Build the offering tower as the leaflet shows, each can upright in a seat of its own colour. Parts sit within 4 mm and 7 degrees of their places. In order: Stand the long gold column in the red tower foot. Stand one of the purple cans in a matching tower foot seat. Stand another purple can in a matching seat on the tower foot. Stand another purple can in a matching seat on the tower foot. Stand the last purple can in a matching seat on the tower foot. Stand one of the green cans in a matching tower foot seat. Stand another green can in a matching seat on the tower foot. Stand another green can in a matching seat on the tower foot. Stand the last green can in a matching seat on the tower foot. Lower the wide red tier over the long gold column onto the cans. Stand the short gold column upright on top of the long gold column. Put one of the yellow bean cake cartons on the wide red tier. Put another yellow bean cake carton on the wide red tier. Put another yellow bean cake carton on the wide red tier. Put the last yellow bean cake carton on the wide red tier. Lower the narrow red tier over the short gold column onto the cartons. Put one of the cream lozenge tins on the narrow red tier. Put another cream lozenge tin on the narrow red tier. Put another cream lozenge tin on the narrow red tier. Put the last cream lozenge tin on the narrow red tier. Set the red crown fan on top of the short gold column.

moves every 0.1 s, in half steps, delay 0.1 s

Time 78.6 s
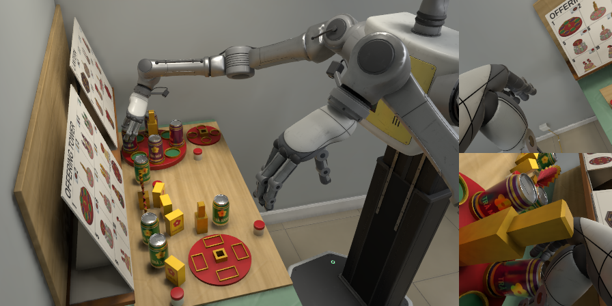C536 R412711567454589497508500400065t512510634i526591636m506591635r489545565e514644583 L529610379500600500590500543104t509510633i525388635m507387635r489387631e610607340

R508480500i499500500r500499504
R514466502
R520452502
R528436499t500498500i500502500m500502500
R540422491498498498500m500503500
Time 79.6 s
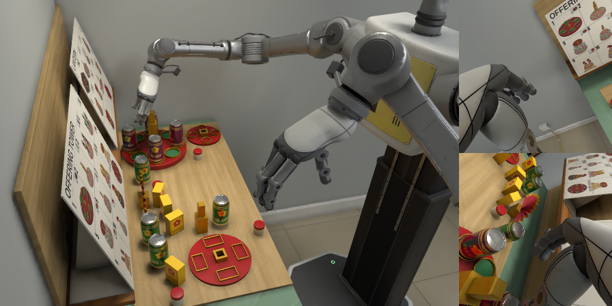C536 R427685561457590497508501400070t512508634i525594636m507594635r489544571e529639605 L529610379500600500590500543104t509510633i525388635m507387635r489387631e610607340

R579474424502496486500
R578488420502496486500
R576498417500496486500
R574504415500498486500
R574506415500498486500
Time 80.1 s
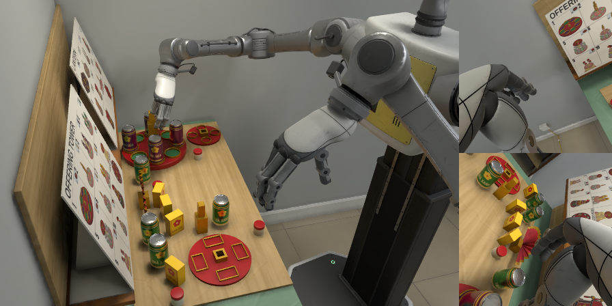C536 R448680541467594498511502401070t512508634i525594636m507594635r489544571e534637610 L529610379500600500590500543104t509510633i525388635m507387635r489387631e609607340

R574508415500496486500
R574510415500496486500
R574510415502496486500
R572508417502496486500
R572508417500496486500
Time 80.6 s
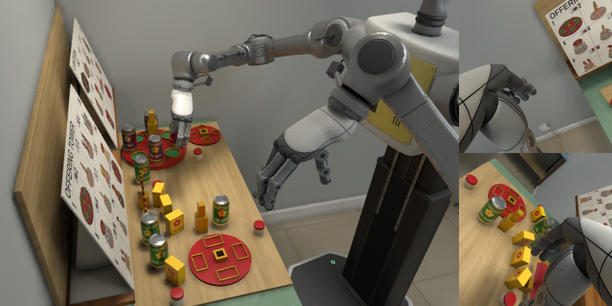C536 R467683519479598499514502401070t512508634i525594636m507594635r489544571e532642606 L529610379500600500590500543104t509510633i525388635m507387635r489387631e609607340

R572512417500496486500
R572516417500498488500
R572522417500498488500e487548446
R572528419500496488500e491552442
R569536423500496488500e495552440
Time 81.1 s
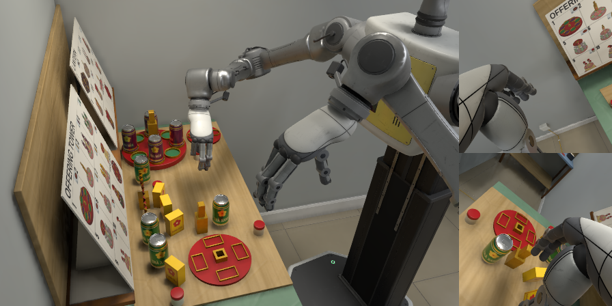C536 R486687497490600500516501401070t512508634i525594636m507594635r489544571e528651595 L529610379500600500590500543104t509510633i525388635m507387635r489387631e609607340

R561546431500498488500
R547556447500498492500
R531558465500498496500
R518550484
R508538496
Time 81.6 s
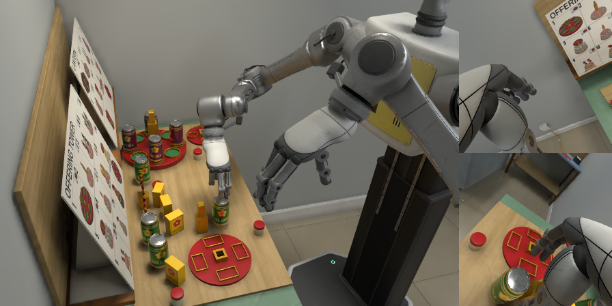C536 R500700480499600500519501402070t512508634i525594636m507594635r489544571e529663583 L529610378500600500590500543104t509510633i525388635m507387635r489387631e609607340

R504520500498500500500
hold
hold
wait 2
R500498502
R500500504
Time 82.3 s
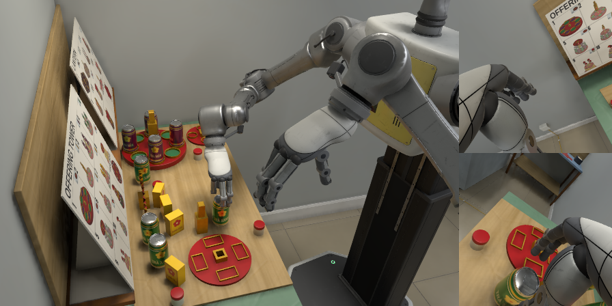C536 R501706479499600500519500402070t512508634i525594636m507594635r489544571e531666582 L529610378500600500590500543104t509510633i525388635m507387635r489387631e610607340

R500500504
hold
hold
R500500500
R500510500
R500520498502502498500t500502500i500499500m500498500
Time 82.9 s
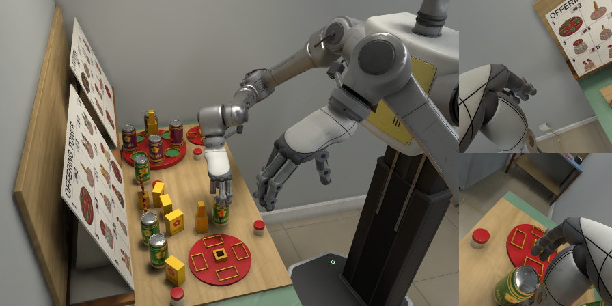C536 R500706480499600500519500402070t512508634i525594636m507594635r489544571e531666582 L529610378500600500590500543104t509510633i525388635m507387635r489387631e610607340

R500530498t501505500i500495500m500495500
R500534498
R502532500t501504500i500496500m500495500
R502524502t501504500i500495500m500495500
R502514502t501504500i500495500m500495500
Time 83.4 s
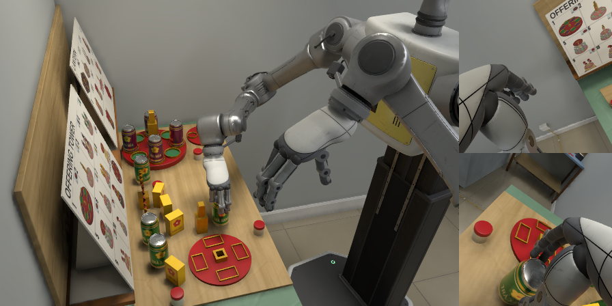C536 R500714479501600501518500402059t512513634i525589636m507589635r489544571e532668581 L529610378500600500590500543104t509510633i525388635m507387635r489387631e609607340

Rt501504500i500495500m500495500
Rt501504500i500495500m500495500
Rt501504500i500495500m500495500
Ri500495500m500499500
Rt500506499i500497499m500497499
Rt501514498i499494499m499494498r500500497
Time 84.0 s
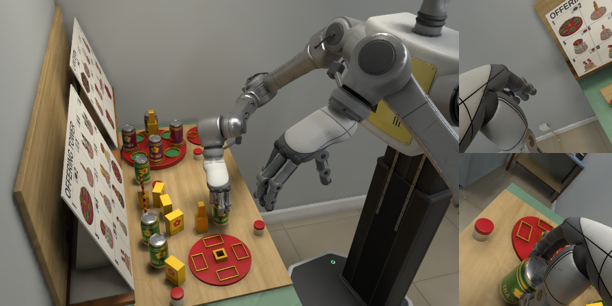C536 R500715479500600500518500402048t513517634i526581636m507582636r489544571e533669580 L529610378500600500590500543104t509510633i525388635m507387635r489387631e610607340

Rt501521496i499491498m499490497
Rt501520496r500500497
Rt501520496i499489498m500489497r500500497
Rt501520496r500500497
Rt501520496r500500497
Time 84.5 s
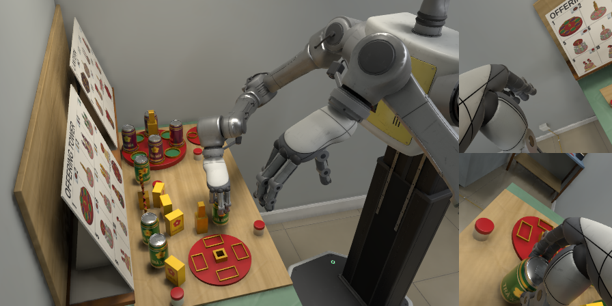C536 R500716479500600500518500402046t514520634i525581635m507581635r489544567e533669581 L529610378500600500590500543104t509510633i525388635m507387635r489387631e609607340

R500496502t501520496r500501497
R498488506t501520496r500501497
R494480512500498500500t501520496r500501497
R487478528500496500500t501520496
R475478548500494500500t501520496r500501498
